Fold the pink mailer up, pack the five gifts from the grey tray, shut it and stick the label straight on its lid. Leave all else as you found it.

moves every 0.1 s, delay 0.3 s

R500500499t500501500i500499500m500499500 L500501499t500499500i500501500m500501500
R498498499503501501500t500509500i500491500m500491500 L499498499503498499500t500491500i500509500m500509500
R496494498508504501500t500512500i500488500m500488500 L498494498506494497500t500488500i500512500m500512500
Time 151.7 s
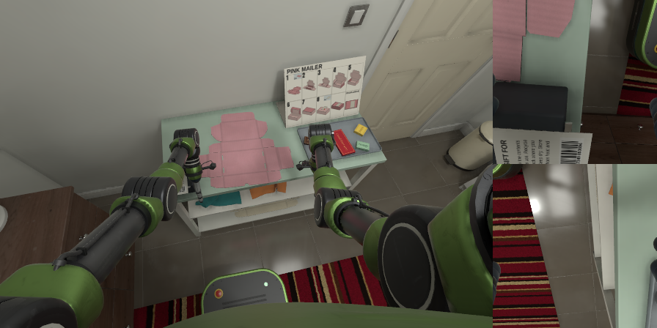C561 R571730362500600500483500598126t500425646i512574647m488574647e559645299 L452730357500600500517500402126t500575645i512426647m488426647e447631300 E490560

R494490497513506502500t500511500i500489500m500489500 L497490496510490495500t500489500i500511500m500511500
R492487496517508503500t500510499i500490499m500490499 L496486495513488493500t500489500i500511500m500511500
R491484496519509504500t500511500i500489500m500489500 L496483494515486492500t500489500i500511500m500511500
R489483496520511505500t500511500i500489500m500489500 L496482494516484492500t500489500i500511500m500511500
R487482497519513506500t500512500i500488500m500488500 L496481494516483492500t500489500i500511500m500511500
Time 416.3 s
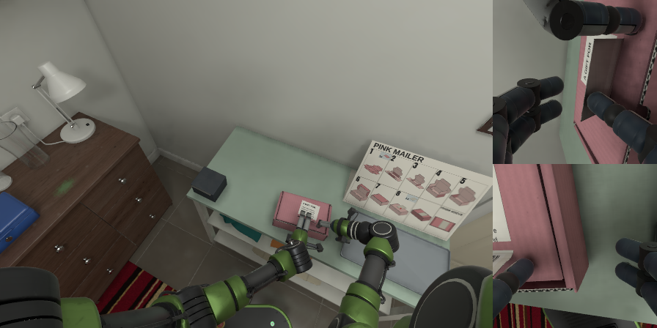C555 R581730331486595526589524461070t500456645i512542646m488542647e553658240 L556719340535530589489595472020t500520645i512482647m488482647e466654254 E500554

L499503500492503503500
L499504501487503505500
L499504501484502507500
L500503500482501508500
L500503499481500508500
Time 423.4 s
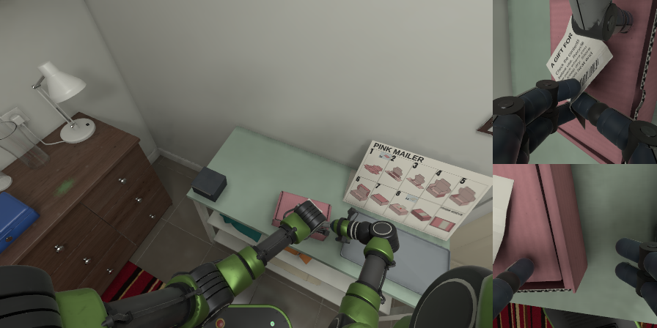C555 R581730331485595526589524461070t500456646i512542646m488542647e553658240 L556716342528572564472570434000t500505644i512496645m488497646e475649264 E500554

R503462540490495491500t500512500i500489500m500488500 L498485497508487482500
R500467553487494489500t500503500i500498500m500498500 L498489498510487481500t500496498m500504498
R498472561485493488500t500503500i500497500m500498500 L498493498511488481500
R497478552487494490500t500502500m500499500 L499496498512489480500
R498486533492496494500t500506498i500496499m500495499 L500498498512490480500
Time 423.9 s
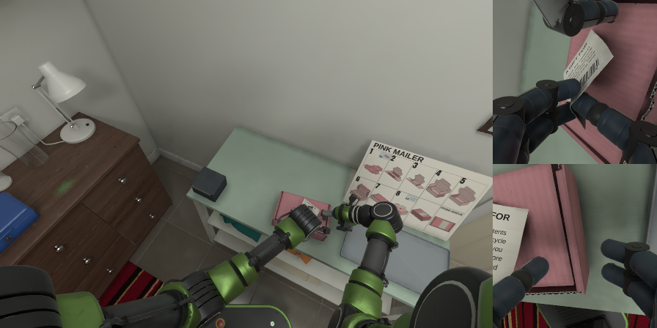C555 R583719340491598518592515463041t500471646i512529647m488529647e556658245 L556711342530563571491576436000t500505644i512496645m488497646e470651261 E500554

R498493512t500501500i500499500m500499500 L500498497513490480500
Rt500504499i500497499m500497499 L500498497513490481500
Rt500499501i500499501m500499501 L500498496511492484500
Rt500502500i500498500m500498500 L500499497507495490500
Rt500499501m500499501
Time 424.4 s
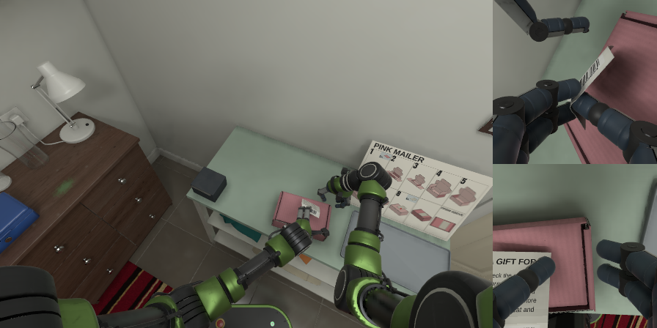C555 R583713355501600503595500468035t500474645i512527646m488526646e564654264 L556709341532541585523584451000t500506644i512496645m488497646e462655253 E500554

hold
Rt500499500
hold
hold
hold
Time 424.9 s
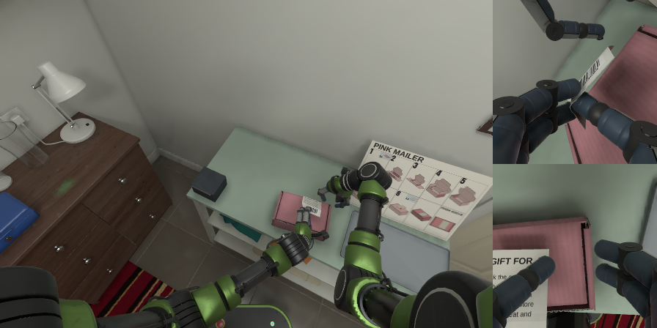C555 R583712355501600504595500468034t500474646i512525646m488525647e564654265 L557708342531531590536584459000t500506644i512497645m488497646e460656251 E500554

R499500498
R499501497
hold
hold
hold
L500505500500497499500
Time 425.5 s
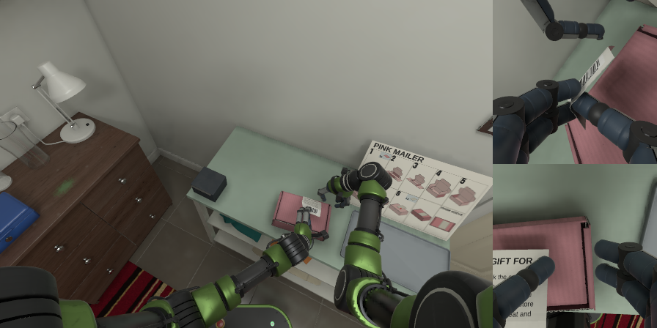C555 R583712355501600504595500468034t500474645i512525646m488525647e564654265 L557708342531531590535584459000t500506644i512497645m488497646e460656251 E500554

L501510501500495499500
L503513502500493498500
L503513501499493499500
L502509500499495499500
hold
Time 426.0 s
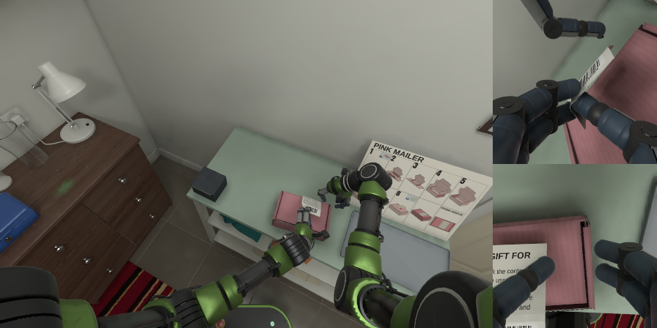C555 R583713355501600504595500468034t500474645i512525646m488525647e564654265 L557710342528530591537584461000t500506644i512497645m488497646e461655252 E500554

hold
Li500503499m500505498
hold
hold
R489501502 L499504498
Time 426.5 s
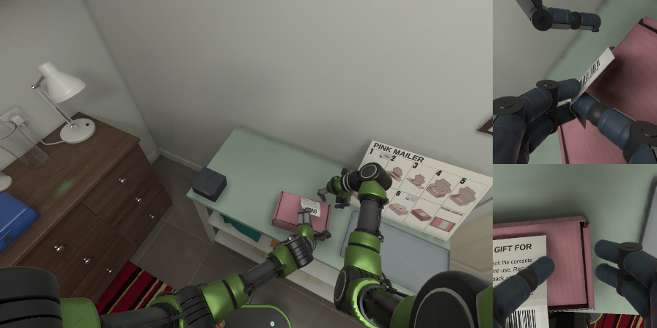C555 R583713355501600504595500468034t500474645i512525646m488525647e563654265 L558713343523531592540583462000t500506644i512497645m488497646e465654253 E500554

R480502505 L498508497498500500500
R471505507 L497511494496500501500
R470508508 L496513492493500502500
R470512507 L496514491491500503500
R472515506 L497515492490500504500
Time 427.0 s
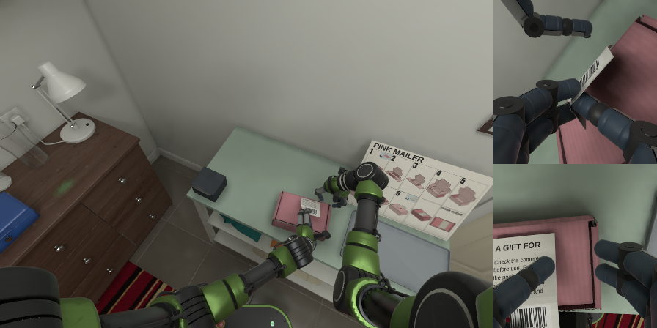C555 R579713356501600504595500468034t500474645i512525646m488525647e563654265 L558714342523532592540583461000t500506644i512496645m488497646e465654253 E500554

R476519504 L498514494490500504500
R480521503 L498512495491500503500
R487516501 L498510496493500502500
L498508497495500501500
R497503499
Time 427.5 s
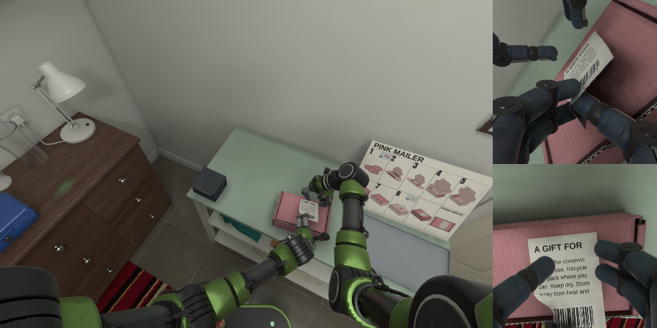C555 R568719359501600503595500468034t500474645i512525646m488525647e560654266 L557720340521544587536579451000t500506644i512496645m488497646e466654254 E500554

hold
hold
L498502500
hold
hold
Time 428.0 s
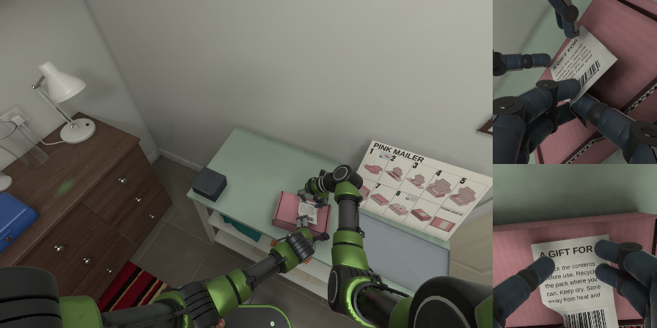C555 R566722360501600504595500468034t500474645i512525646m488525647e560654266 L557723339521549584535577447000t500505643i512496645m488497646e468653256 E500554

hold
Lt500497499m500506497
hold
hold
R498503500 L498502500500501500500
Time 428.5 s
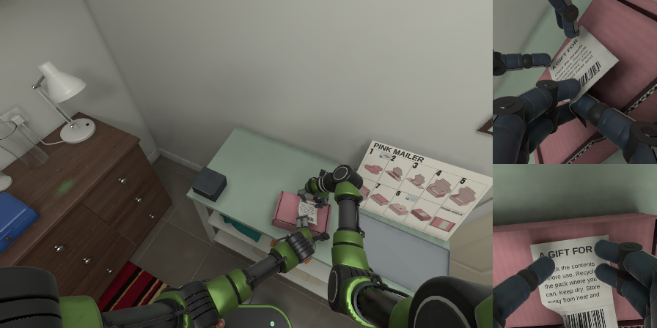C555 R566722360501600504595500468034t500474645i512525646m488525647e560654266 L557723339521549584535577446000t500505643i512496645m488497646e468653256 E500554

R498506500 L498502500500502500500
R498509500
R498509499
R499509499 L498502500500501500500
R499508499
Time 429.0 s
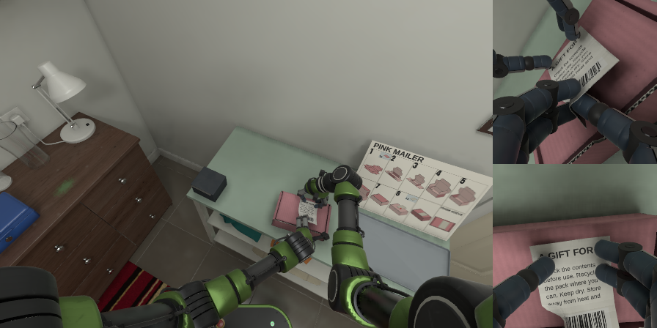C555 R566723360501600504595500468034t500474645i512525646m488525647e560654267 L557723339522549584535577446000t500505643i512496645m488497646e467653256 E500554

hold
L498502499
hold
Rm500500499 L498502499
hold
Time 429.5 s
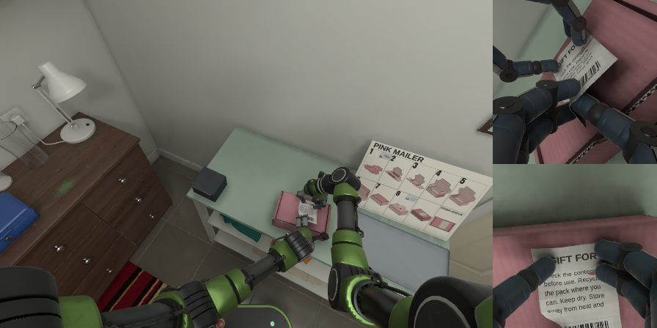C555 R566726360501600504595501468033t500474645i512525646m488525647e560654268 L557723339523549584534577446000t500505643i512496645m488497646e467653256 E500554

Rt500499501
hold
hold
Rt500498501 Lt500499500i500502499m500503499
Lt500500499i500501500m500501500
Lt500502500i500499500m500498500
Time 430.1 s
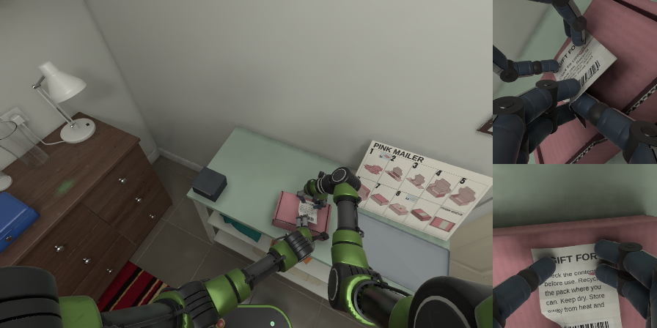C555 R566726360500600504595501468033t500475645i512525646m488525646e560654268 L557723340523549584534577446000t500505643i512496645m488497646e467653256 E500554

Lt500503500i500497500m500497500
Lt500505501i500496500m500496500
Rt500497501 Lt500509501i500492500m500491500
Lt500512502
Lt500514503
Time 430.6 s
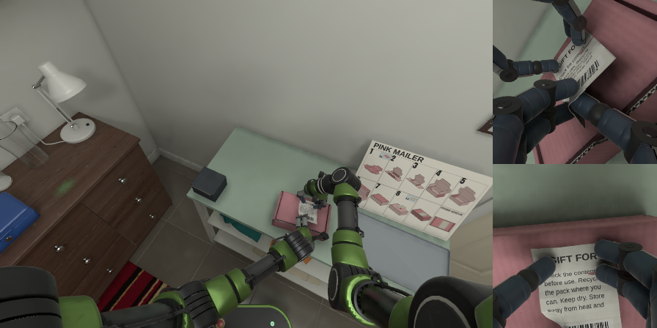C555 R566726360500600504595501468033t500475645i512525646m488525646e560654268 L557723340523549584534577446000t500505643i512494646m488495646e467653256 E500554

Lt500513503i500497501
L500500498500500500500t500511503
L499499497t500499501
Rt500499501i500501501 L498499495t500495500
L496499491t500493499
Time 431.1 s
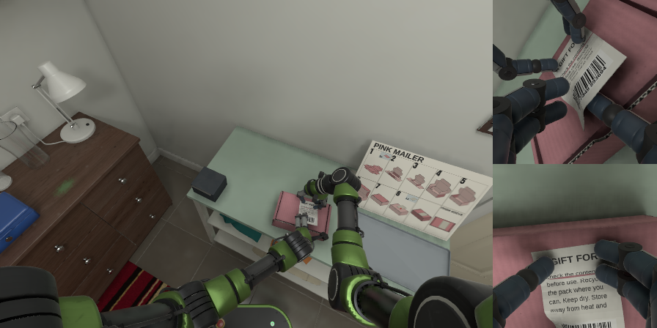C555 R566726360500600504595501468034t500473646i512525646m488525646e560654267 L557723339523550584534577445017t500520645i512486646m488486646e467653256 E500554

L494499487t500496499
Rt500499500 L492499481
L490499476
L492498477
Ri500501500 L494499484
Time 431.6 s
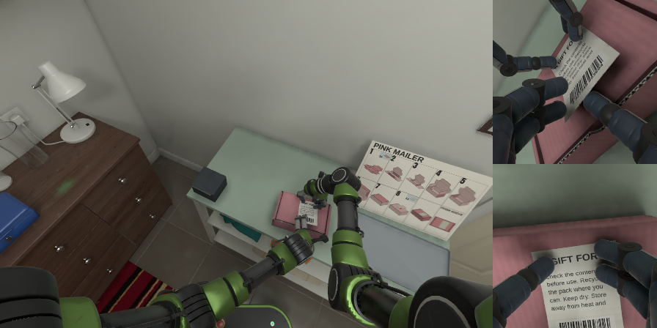C555 R566726360500600504595501468034t500473646i512525647m488525646e560654267 L556723336523550584534577445013t500516645i512486647m488486646e466654255 E500554

hold
hold
hold
R499502499500501499500t500499500
R500502500500502499500t500500499
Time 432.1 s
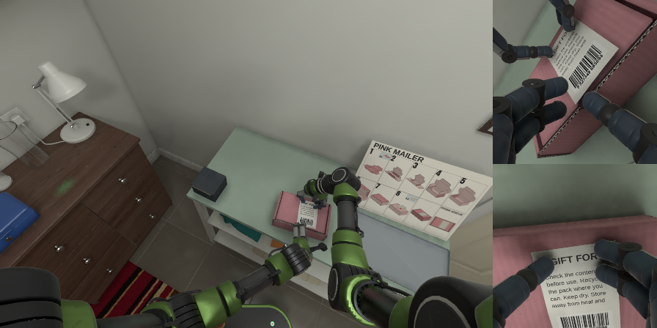C555 R566726360501600504595501468034t500473646i512525646m488525646e560654267 L554722330523550584534577445012t500515645i512486647m488486646e461656250 E500554

R500501501500504499500t500501500
R500501502500504500500
R500501502500504500500t500500501
hold
Ri500501501
hold
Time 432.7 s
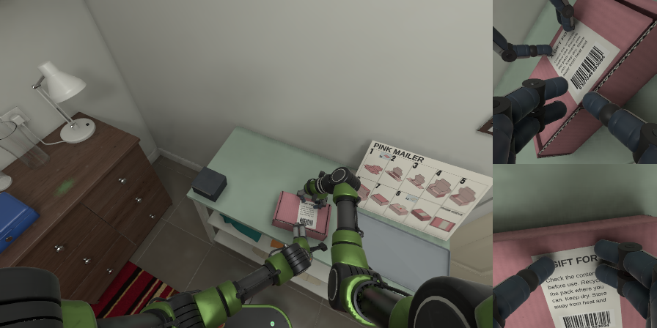C555 R566726361501600504593500464033t500474645i512525646m488525646e560654267 L554722330523550584534577445012t500515645i512486647m488486646e461656250 E500554

Rt500499500
hold
Ri500502500
hold
R499498499 L489498497
R499492499 L471493493499499499500
R498490497499498499500 L454489493497497497500t500509500i500491500m500491500
R496492493499493498500i500499500 L444487497495493494500t500517500i500483500m500482500
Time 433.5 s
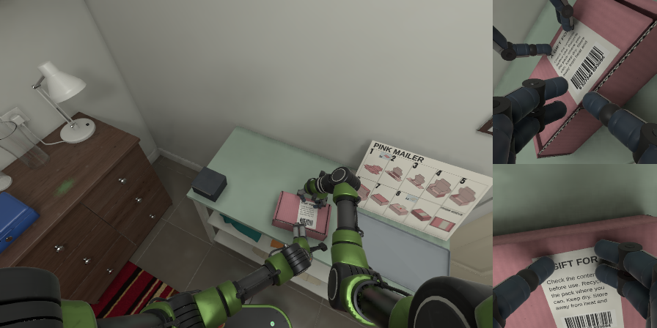C555 R566726361501600504593500463034t500474645i512525646m488525646e560654268 L554722330523550584534577445012t500515645i512486647m488486646e461656250 E500554

R495500490499491497500 L442487503492490491500t500525500i500475500m500475500
R496510492 L443488507490488489500t500522500i500478500m500478500
R498513495500496499500 L446489509489487488500t500514500
R499510498 L447490510489487487500
R499500498 L447490510489487487500
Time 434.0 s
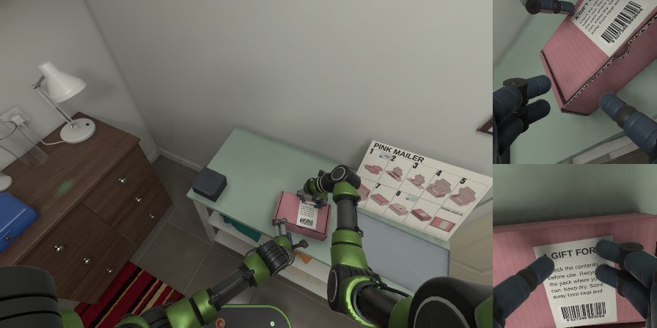C555 R566724359503600503595498469034t500474646i512525647m488525646e560654267 L535717329520554582543570443050t500534645i512468647m488468646e447658243 E500554

R499494495 L446490510489487487500
R497491491 L455491508491489490500
R495492485 L472495505495493494500
R494500483t500501500
R496509487 L497500499
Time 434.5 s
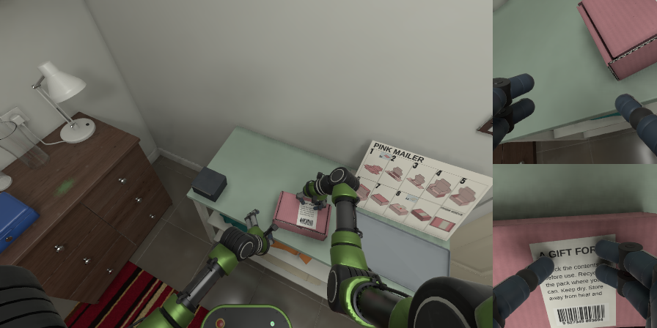C555 R566725358503600503596498472035t500473645i512525647m488525646e560654266 L513713333517564575565550443069t500544645i512458647m488458646e437657233 E500554

R497512493
R498509497
R498501498 L499501500
R498494496
R497491490t500499501
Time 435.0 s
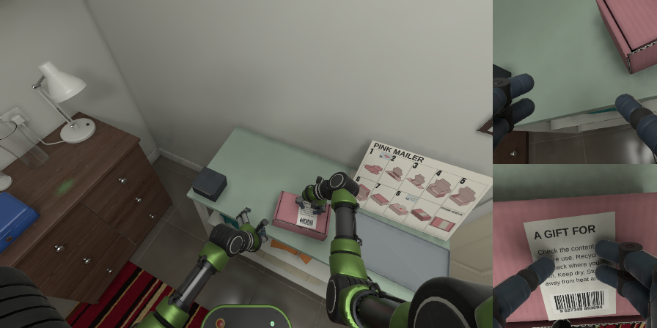C555 R564726354503600503596498472033t500475645i512525647m488525646e558655262 L508712334516566574569546444069t500544645i512458647m488458646e436657230 E500554

R495492484t500499500
R495500481
R496509486
R497512493
R498510498
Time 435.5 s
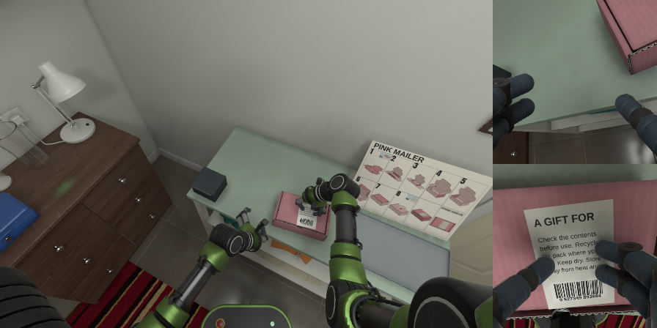C555 R563724350503600503596498471034t500474646i512525647m488525646e558656258 L508712334516566574569546444069t500544645i512458647m488458646e436657230 E500554

R498501498
R499494496
R497491491t500499501
R495492484
R494500482
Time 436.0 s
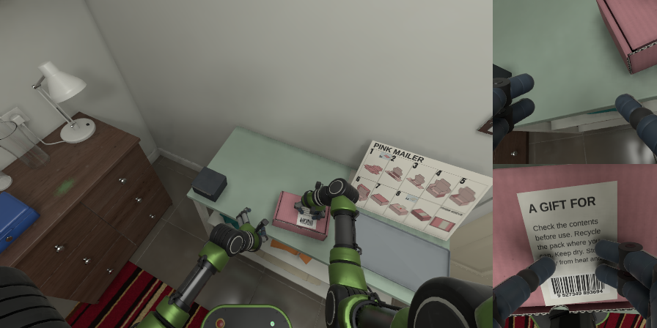C555 R563726348503600503596498472033t500474645i512525647m488525646e557656256 L508712335516566574569546444069t500544645i512458647m488458646e436657231 E500554

R495509486
R497512493
R498510498
R499501498
R499494496
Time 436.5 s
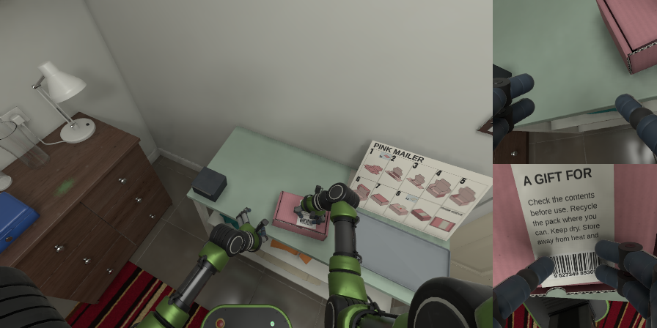C555 R561726343503600503596498471034t500474646i512525647m488525646e556657251 L508712335516566574569546444069t500544645i512458647m488458646e436657230 E500554

R498491492
R496493486
R495501484
R495509487
R497512493
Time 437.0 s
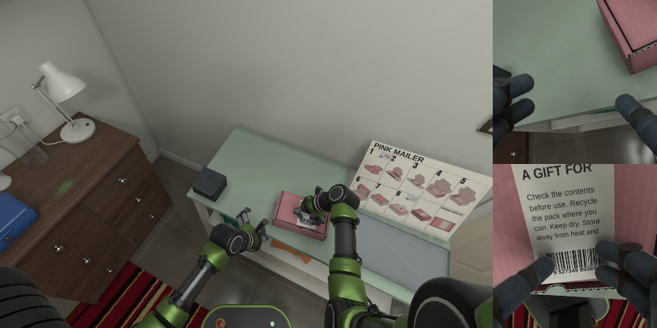C555 R561725342503600503596498472034t500474646i512525647m488525646e555657249 L508712334515566574569546444069t500544645i512458647m488458646e436657230 E500554

hold
R499501499
R500494499
R500491499
hold
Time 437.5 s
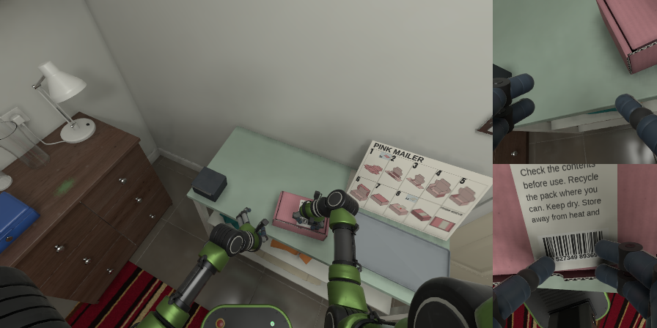C555 R560727339503600503596498471034t500474645i512525647m488525646e555658246 L508712335516566574569546444069t500544645i512458647m488458646e436657231 E500554

hold
hold
hold
hold
R499500499
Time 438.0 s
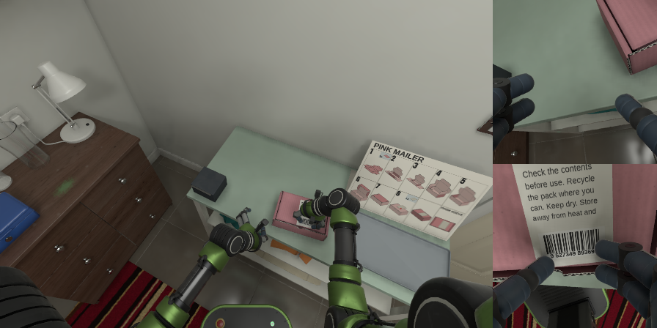C555 R560724338503600503596498471034t500474646i512525647m488525646e555658245 L508712334515566574569546444069t500544645i512458647m488458646e436657230 E500554

hold
L498501499
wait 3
R499500501t500505500i500496500m500497501
R499500503t500506500i500495500m500496501
R500501503t500506500i500495500
R499503501t500506500i500495500m500495500 L499501500
R499508500t500506500i500495500m500494500
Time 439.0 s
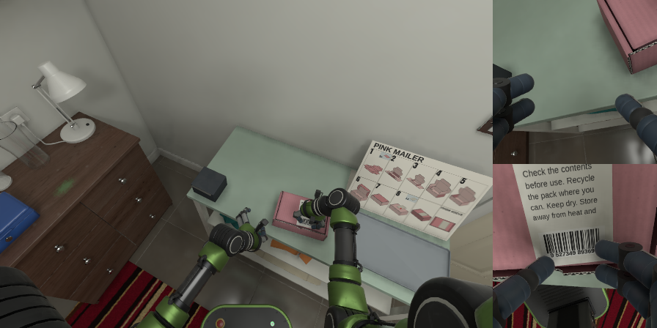C555 R560724338503600503596498471033t500474646i512525647m488524646e555658245 L508712335516566574569546444069t500544645i512458647m488458646e436657230 E500554

R499511499t500506500i500495500m500494500
R499510499t500506500i500495500m500494500
R499505499t500505500i500495500m500494500
R500497501t500504500i500495500m500494500
R502491505t500501500i500499500m500499500
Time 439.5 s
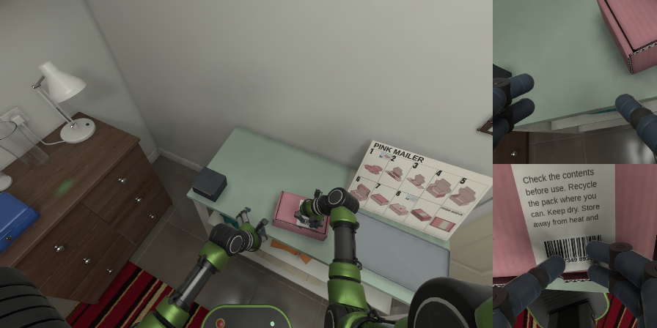C555 R560726339503600503596498471016t500484646i512517647m488517647e555658247 L508712335516566574569546444069t500544645i512458647m488458646e436657230 E500554

R505491517t500507497i500495498m500495498
R507495527t500501500i500497500m500498500
R506504525i500498500
R503510515
R501510504
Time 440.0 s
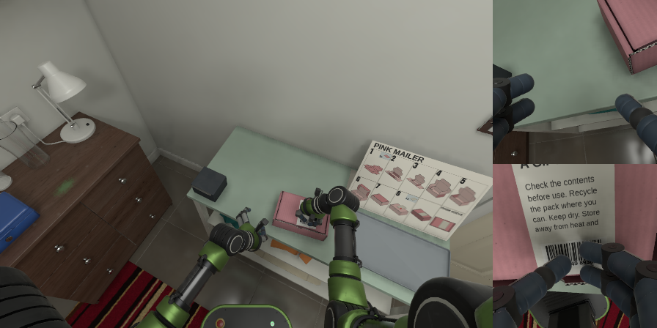C555 R561725341503600503596498472005t500489645i512512646m488511647e555658249 L508712335515566574569546444069t500544645i512458647m488458646e436657230 E500554

R499504500
R500496500
R501490505
R504490518t500499500
R507495528 L499501499
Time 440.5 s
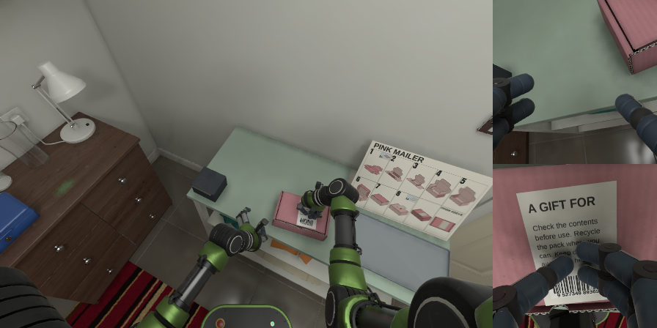C555 R563726348503600503596498471002t500490645i512510646m488509647e557657256 L508712335516566574569546444069t500544645i512458647m488458646e436657230 E500554

R506504525
R503510515
R500510504
R499505499
R499496498m500501500
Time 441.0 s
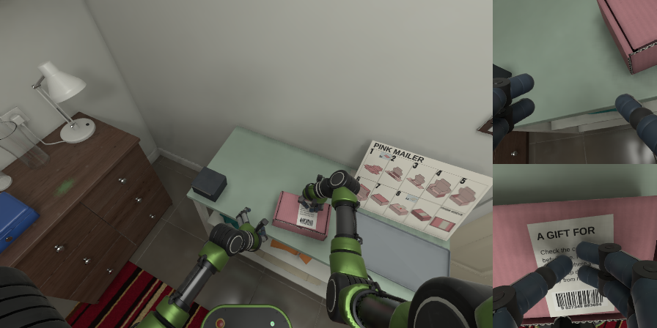C555 R565724356503600503596498471003t500489645i512510646m488509647e559655263 L508712335515566574569546444069t500544645i512458647m488458646e436657230 E500554

R501488497t500495501i500504501m500506500
R507474492502500499500t500486500i500513500m500514499
R515465484505501498500t500479500i500521500m500521500
R527467472509501497500t500475500i500525500m500526500
R536474463512501497500t500478500i500523500m500523500
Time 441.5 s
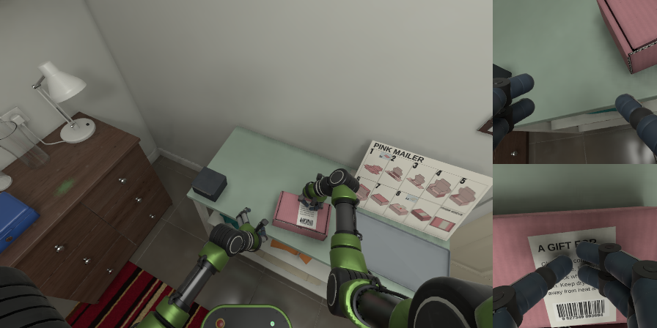C555 R565725357503600503596498472004t500489645i512510646m488510647e559654265 L508712335516566574569546444069t500544645i512458647m488458646e436657230 E500554

R542482458514501496500
R544485457515501496500
R544486457515501496500
R544486457515501496500
R544486456514502496500i500501500
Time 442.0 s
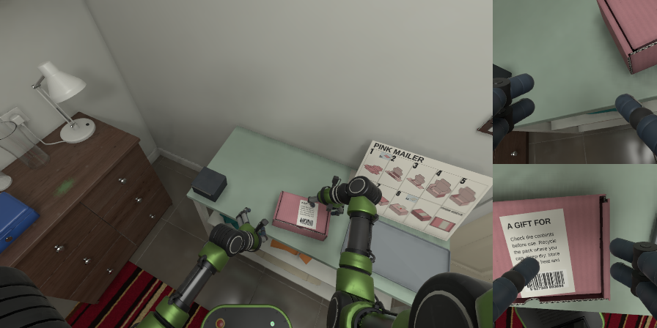C555 R577713347506599516595499470064t500458646i512539647m488540647e557657250 L508712335516566574569546444069t500544645i512458647m488458646e436657230 E500554

R542487458513502496500
R530490470510501496500
hold
hold
hold
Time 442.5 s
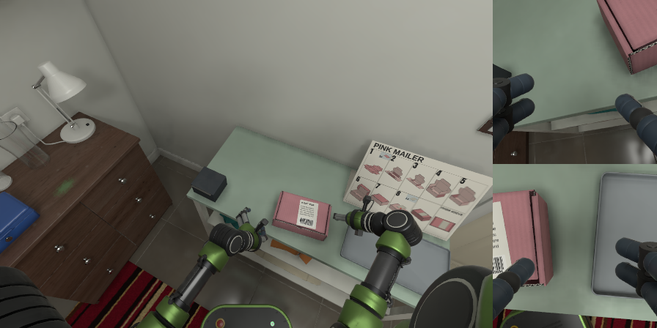C555 R596707330511593536595501468069t500456646i512542647m488543646e549658235 L508712335516566574569546444069t500544645i512458647m488458646e436657230 E500554

hold
hold
hold
hold
hold
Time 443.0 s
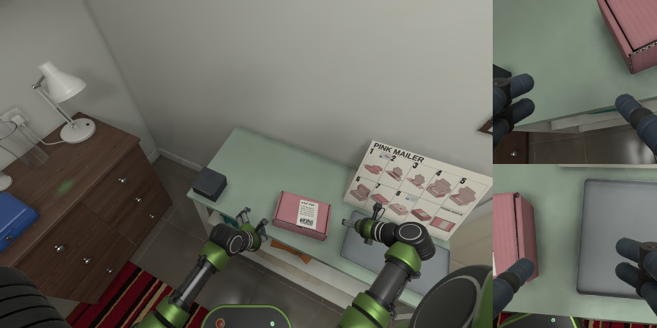C555 R600705326514590541595500468069t500456646i512543647m488543646e547657233 L508712335516566574569546444069t500544645i512458647m488458646e436657230 E500554

hold
hold
hold
hold
hold
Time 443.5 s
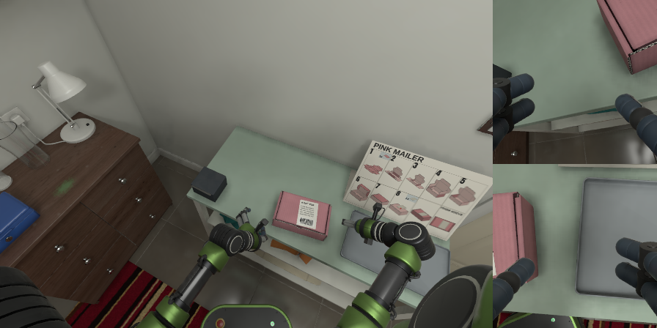C555 R600705326514590540595500468069t500456646i512543647m488543646e547657234 L508712335516566574569546444069t500544645i512458647m488458646e436657231 E500554

hold
hold
hold
hold
hold
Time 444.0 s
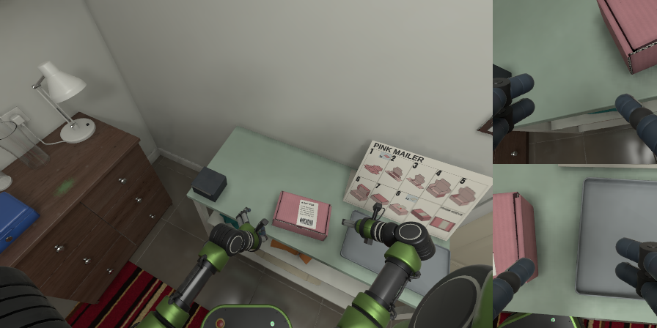C555 R600705326514590540595500468069t500456646i512543647m488543646e547657234 L508712335516566574569546444069t500544645i512458647m488458646e436657231 E500554

done
